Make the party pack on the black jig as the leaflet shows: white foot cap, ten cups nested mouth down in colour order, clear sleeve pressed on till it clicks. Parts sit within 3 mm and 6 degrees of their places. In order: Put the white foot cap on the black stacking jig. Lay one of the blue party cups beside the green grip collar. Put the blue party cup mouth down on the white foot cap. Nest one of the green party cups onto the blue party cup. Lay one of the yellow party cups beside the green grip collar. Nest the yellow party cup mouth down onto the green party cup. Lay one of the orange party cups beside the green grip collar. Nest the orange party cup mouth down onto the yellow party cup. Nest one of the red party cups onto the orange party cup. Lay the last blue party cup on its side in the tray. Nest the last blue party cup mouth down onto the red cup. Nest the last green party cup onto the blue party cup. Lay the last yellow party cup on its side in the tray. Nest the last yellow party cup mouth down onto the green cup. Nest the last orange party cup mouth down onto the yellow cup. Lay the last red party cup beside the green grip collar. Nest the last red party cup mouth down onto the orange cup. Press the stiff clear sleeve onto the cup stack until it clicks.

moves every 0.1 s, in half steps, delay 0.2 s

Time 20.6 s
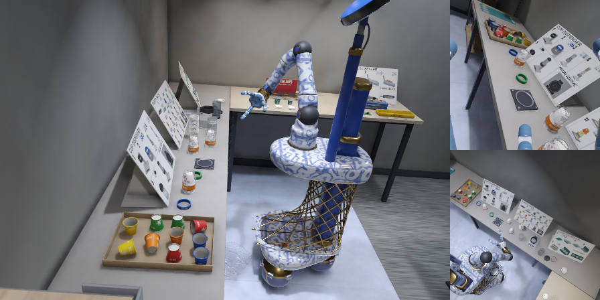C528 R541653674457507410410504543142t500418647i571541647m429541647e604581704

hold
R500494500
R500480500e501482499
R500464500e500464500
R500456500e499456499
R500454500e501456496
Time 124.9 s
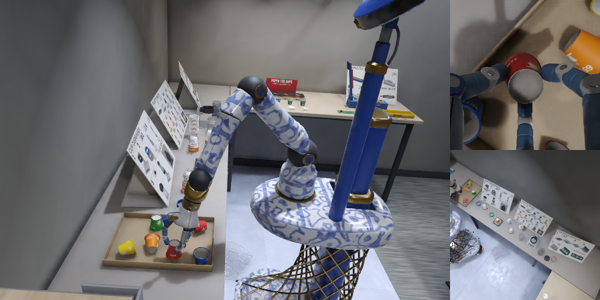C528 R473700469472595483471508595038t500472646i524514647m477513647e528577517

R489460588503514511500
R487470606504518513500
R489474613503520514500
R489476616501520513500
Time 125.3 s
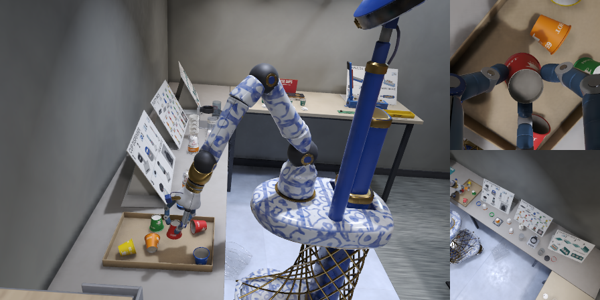C528 R471689488463592489481504598038t500472646i523514647m477513647e539569523

R490474617500520511500
R491472622499522513500
R493472620499520513500
R496472612499518510500
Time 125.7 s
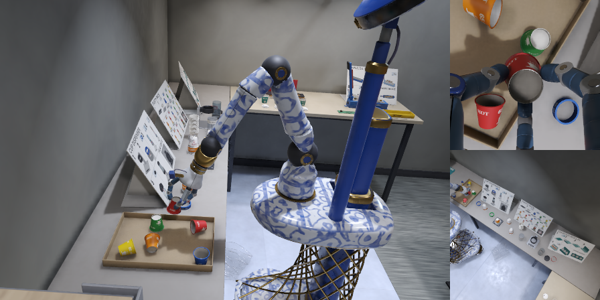C528 R469684514452588495496504600038t500472646i523513647m477513647e547564528

R497472607497518508500
R501476598499516507500
R504480586499514504500t500502500i497497499e525496551
R506482574497512503500e525498557
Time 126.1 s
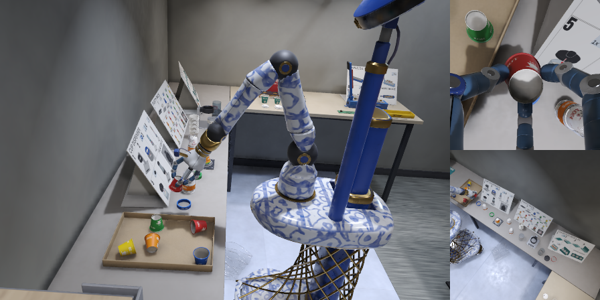C528 R468678538446584499509507599038t500472646i523513647m477513647e553562537

R507484569497510503500e525500551
R510488566497510503500e524502550
R514492568499512501500e527506552
R518494575497512500500e532508558
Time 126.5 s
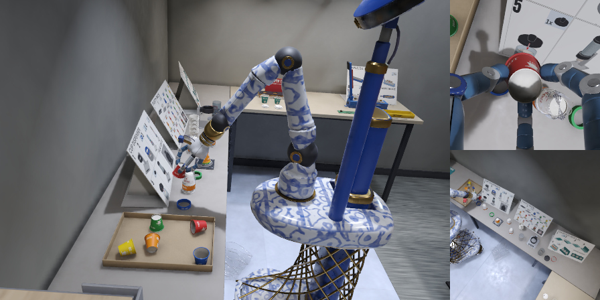C528 R469675551444583502516509598038t500472647i523513647m477513647e558562549

R523494585496514499500e538512566
R530500595494516494500e542516571
R537506605496518493500e544522572
R542512610496522490500e541524569
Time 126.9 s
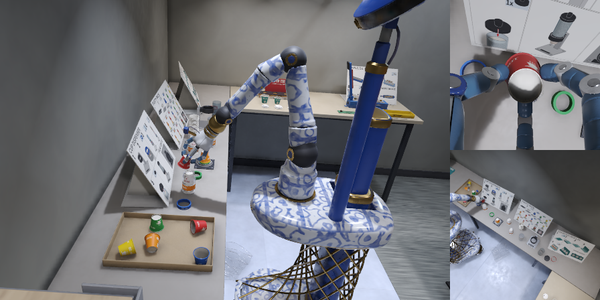C528 R474674568445583505525511596038t500472647i523513647m477513647e567564563

R545520610496522487500e532526561
R548526608497522483500i497499499m502497499e521528550
R548530605499522482500e511526542
R545530593499522482500e503522534
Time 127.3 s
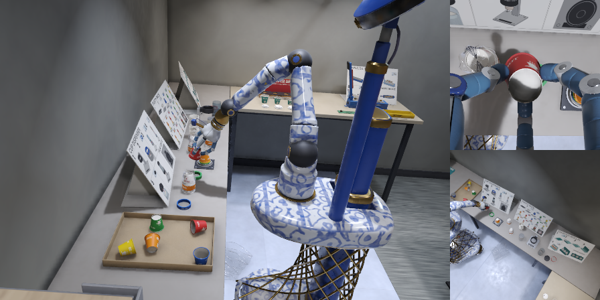C528 R483677591453588509541512591038t500472647i523512646m477513647e575570577

R541528578500518483500
R531520554501512487500
R518512533501508490500
R507504516
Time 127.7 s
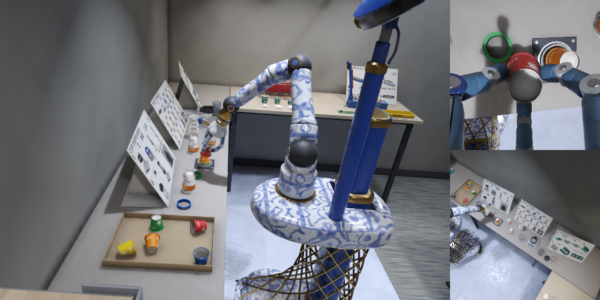C528 R493684610466593513554508584037t500472647i523513646m477512647e576575584

R501502504t500502499i498498499m503499499
hold
hold
R496498507501500499500
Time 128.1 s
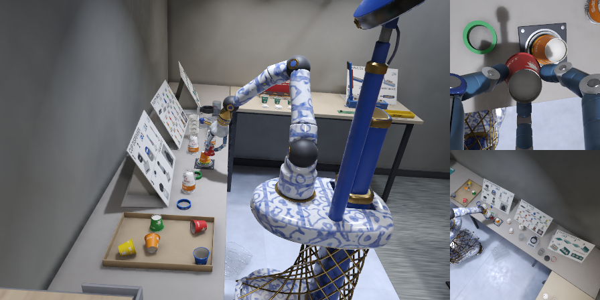C528 R495685613469594514556506583037t500472646i523513646m477513647e575576585

R492498517499500496500
R483500534497500492500
R477500548499500490500
R476504552499502490500
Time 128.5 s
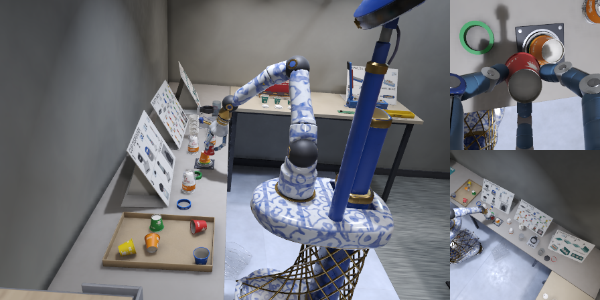C528 R493685616472595514556505583037t500472646i523512646m477513646e574579588

R479510547497502492500
R486524531497500494500
R493534516499500496500
R497540506501500499500
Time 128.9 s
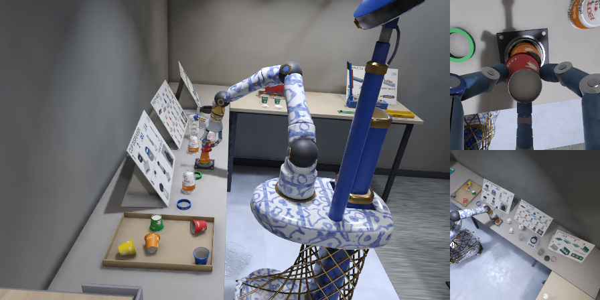C528 R488688627479597511557503582037t500472646i523512646m477513646e569587596

R499542501
R499538499
R500528500i498499499m502499499
R500518500t500501500i499500500m501500500
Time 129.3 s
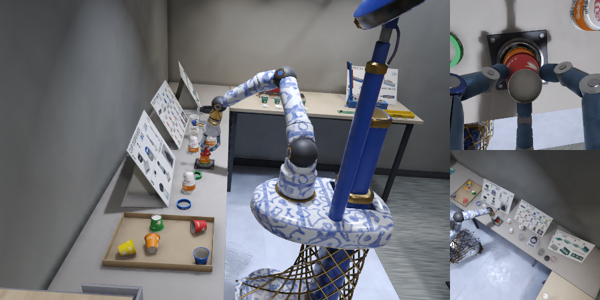C528 R488696627480597511557503582037t500472646i523512646m477513646e565591598

R501510501t500499500i501500500m499500500
R500504500t500498500i501500500m499501500
Rt500498500i502500500m498501500
Rt500498500i502501500m497501500
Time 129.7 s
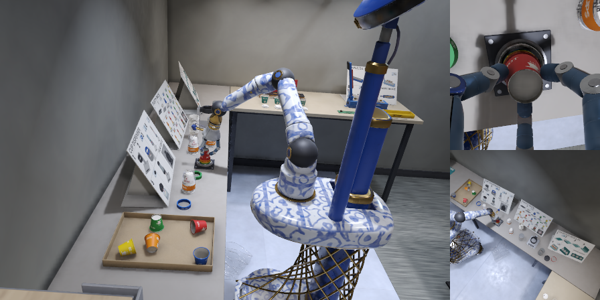C528 R488699628480597511557503582040t500471647i524513647m476513647e565593599

Rt500498500i503502500m496502500
hold
hold
R500494500
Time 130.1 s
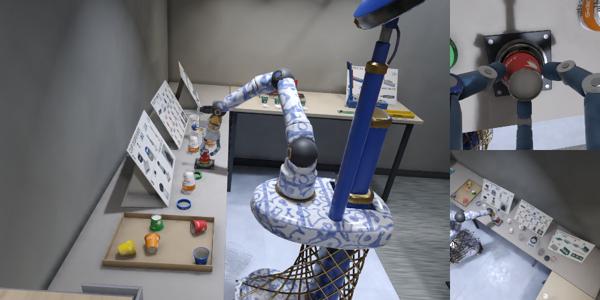C528 R488699628479597511557502582046t500468647i527515647m473515647e565592599

R500486500i500501500m500501500
R501470496
R499458487499502499500t500497500i502502500m498502500
R496454465497506497500t500492500i507504500m493504500
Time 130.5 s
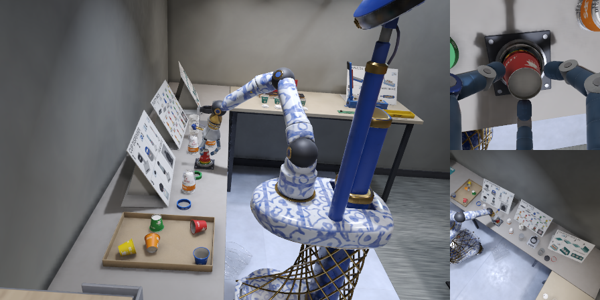C528 R488696627479597511557502582048t500468647i528516647m472516647e566591598

R494456441494510497500t500492500i507504500m493504500
R493466411494516497500
R493480391494518494500
R493488383494520494500
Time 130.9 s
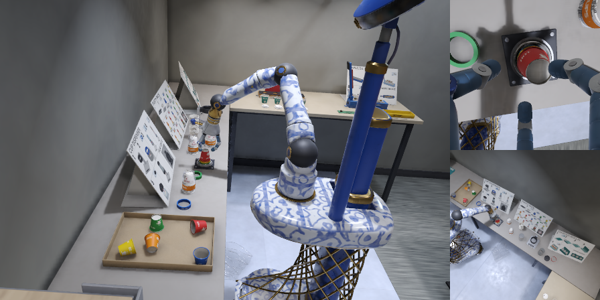C528 R487687617482598510562503579062t500461647i534519647m466520647e565582590

R496492377493520496500
R499494377493520496500
R500496376493518496500
R499496377493518499500
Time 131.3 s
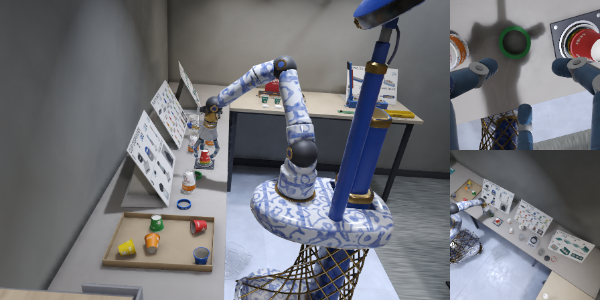C528 R487685591487599510573503568065t500459647i535520647m465520647e559573577

R500498376493518499500
R504502377492516500500
R506504378492514500500
R507506377490514501500
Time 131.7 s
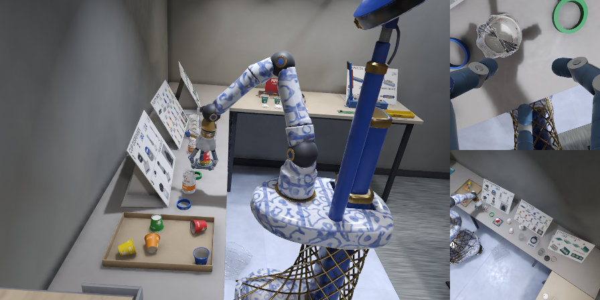C528 R487685561489599507583505556065t500459647i535520647m465520647e555568565

R509508378487514501500
R510508380486514500500
R511508378486514500500
R514510378483514500500
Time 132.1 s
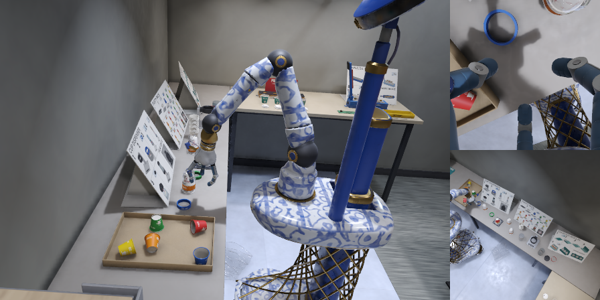C528 R489686537489599502588508547065t500459647i535520647m465520647e550566556

R516508377482514499500
R514506378482516499500
R514504378480516500500
R517502381479516499500e466514486
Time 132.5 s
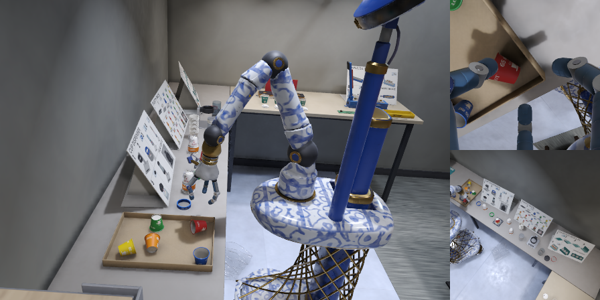C528 R493688507489599492593513533065t500459647i535520647m465520647e544567548

R518500383477514497500e463518489
R517498393479514496500
R517498407482512496500
R513498436486508497500e480512492
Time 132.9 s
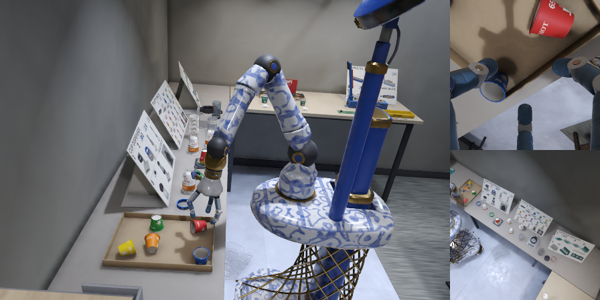C528 R496688485489598481597515521065t500459647i535520647m465520647e537570542

R506498463490504499500
R503498483
hold
hold
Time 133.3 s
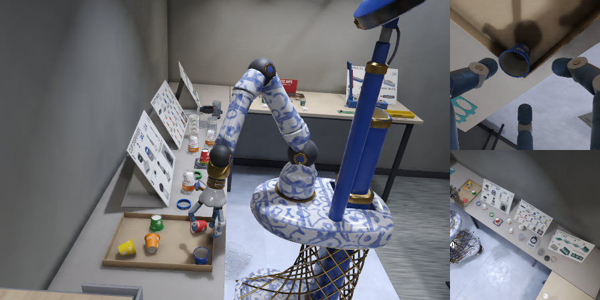C528 R499688472490596473598514515065t500459647i535520647m465520647e535571540

hold
hold
R499510499
R499522496
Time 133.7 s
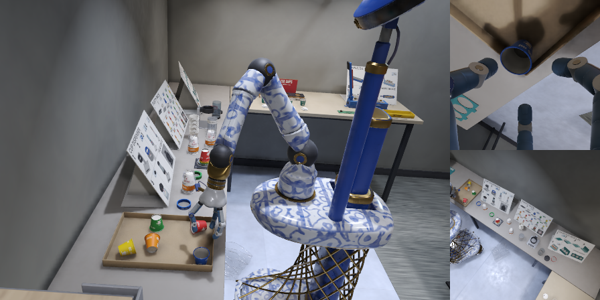C528 R499688472490596473598515515065t500459647i535520647m465520647e535571540

R496538490
R494550486
R493558484
R494560486
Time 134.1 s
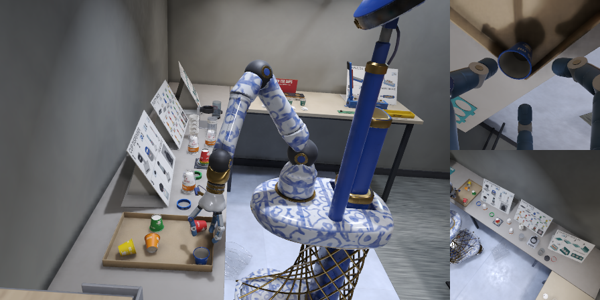C528 R498694470490596473598514515065t500459647i535520647m465520647e529575535

R496550487
R497534489t500503500i497499500m503499500
R499520493t500508500i496497500m507496500
R497510497t500505500i496497500m504497500
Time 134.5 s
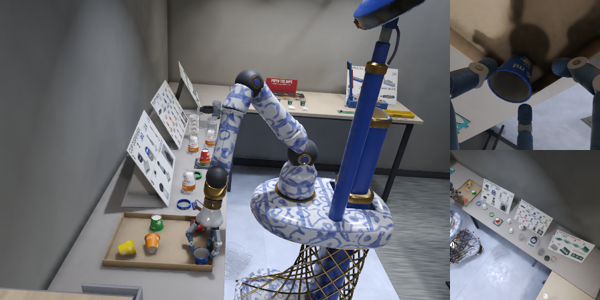C528 R497706467490596473598514515065t500460647i535520647m465520647e523580526

Rt500505500i496497500m504497500
R500500500t500500499i495498500m500499500
Rt500501500i499500500m502499500
Rt500503499i498499499m504497499
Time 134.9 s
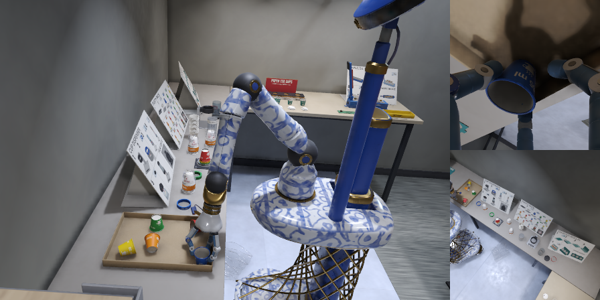C528 R497708467490596473598515515054t500466647i530517647m469518647e523580524

hold
Rt500504499i498499499m504497499
hold
R500500500499500499500i499499500
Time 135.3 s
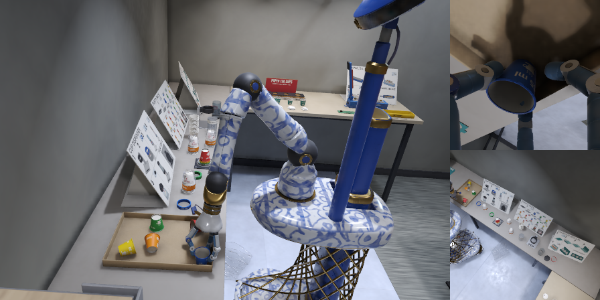C528 R497708467490596473598515515051t500466646i527516646m470518647e523580524

hold
hold
R501492501
R501484501
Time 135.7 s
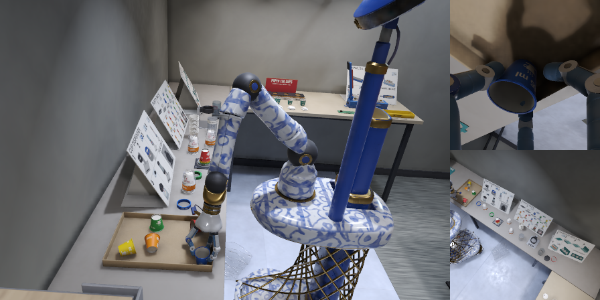C528 R497708467490596473598514515049t500467646i526515646m471518647e522581525

R501468504
R500452506501500501500
R500448508506494503500
R500452508511486506500
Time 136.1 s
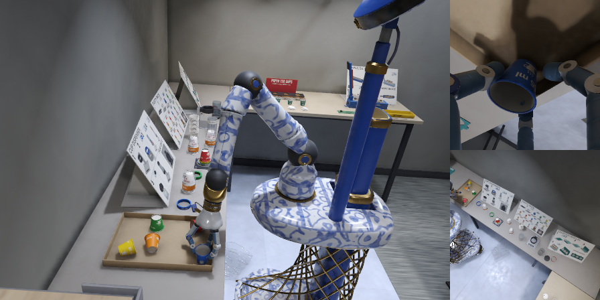C528 R497701467490596473598515515048t500467646i526515646m471518647e526577530

R496466507520478511500
R490482507528470514500t500503500i499500500m502496499
R487494507534464517500
R486502508537462520500
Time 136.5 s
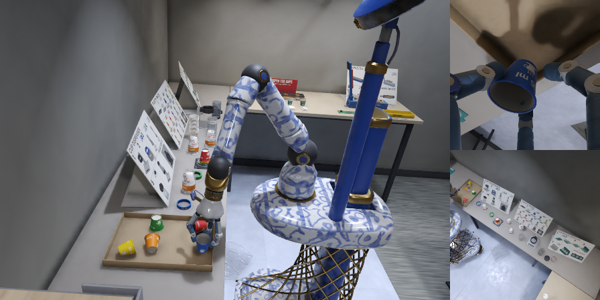C528 R496694469486597482594518529048t500467646i526515646m472517647e530574530

R487504507538462521500
R489506508540464523500
R487506510540464523500
R489506508540462523500
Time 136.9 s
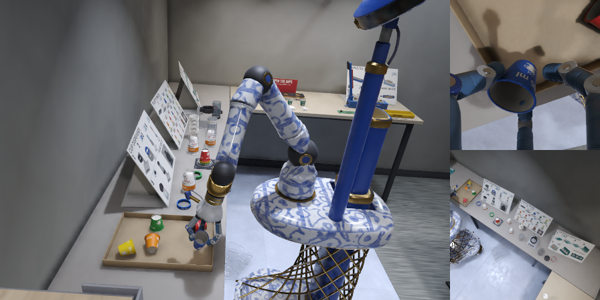C528 R493695472474597504578518560047t500468647i525515646m471517646e531574519

R490506507540462523500
R490506507540464523500
R490506507540464523500
R490506507540464523500
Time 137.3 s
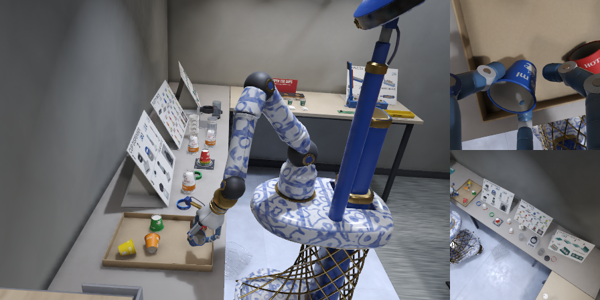C528 R489696475453585522552506585047t500468647i525515646m471516646e531577509

R489506508541464524500
R490508510541464524500
R489508511541464524500
R487508510540464523500
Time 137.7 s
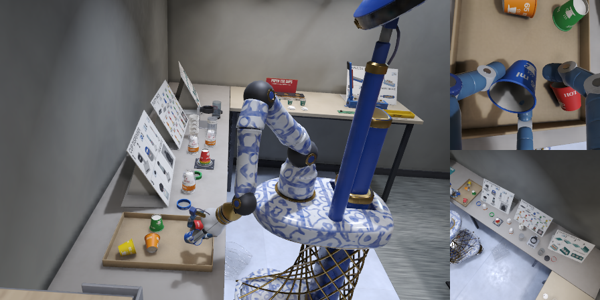C528 R486696477435570530530488595047t500468647i525515646m471516646e530583498

R490512510537468520500
R492518508533472518500
R494530506525478514500
R499540504516486510500
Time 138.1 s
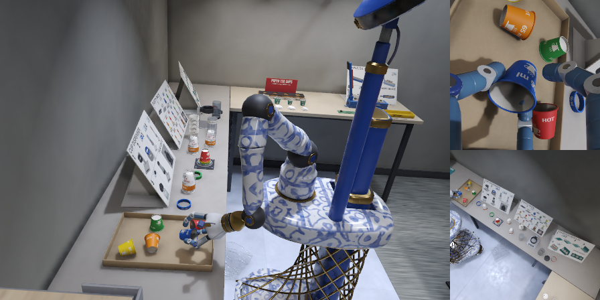C528 R483698479418550528509464593047t500468647i525515646m471516646e529591488

R499540501507494504500
R499536501501498501500t500502499m502498499
R501526501t500501500m501499500
R503514500t500499500m499500500
